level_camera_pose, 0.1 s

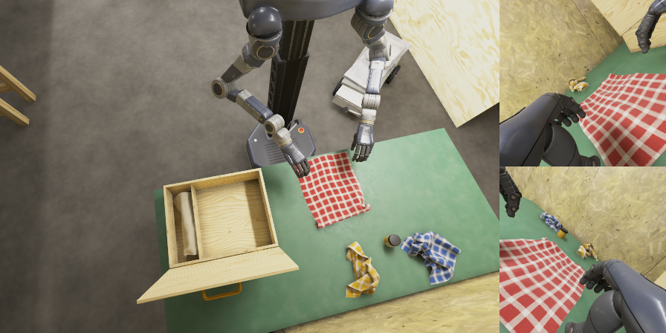R 228 1123 466, 27 91 -31, 51 -41 -76, 63, tips 15 8 125, 21 86 126, 4 86 126, -13 86 122, -28 89 109. L 477 1122 536, -11 91 -40, 13 41 90, 63, tips 15 -8 124, 21 -86 125, 4 -86 125, -13 -86 122, -27 -88 110. Base. Camera 2060, 0 92 39, 100 0 0
R557781367527591469551459424063t500500500i500500500m500500500r500500500l500500500 L619781384489591460513541590063t500500500i500500500m500500500r500500500l500500500 B500500500

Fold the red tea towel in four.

R556784371530589467552456427064t500499500i500501500r500502500 L618783390488589457512544589064l500499500
